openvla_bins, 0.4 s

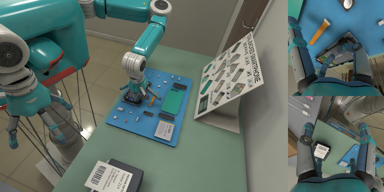R -252 70 431, -6 71 70, 59 -54 60, 126, tips 0 -73 123, 72 0 123, 0 72 123, -72 0 123. L -18 -6 790, 8 52 85, -34 82 -46, 13, tips 0 13 112, 96 0 109, 0 -13 111, -94 0 110. Camera 592, 6 -71 -70

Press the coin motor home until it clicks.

128 128 128 128 128 128 255 128 128 128 128 128 128 128 128 128 128 128 128 128 132 135 133 130 126 26 128 128 128 128 128 128 128 128 128 129 128 128
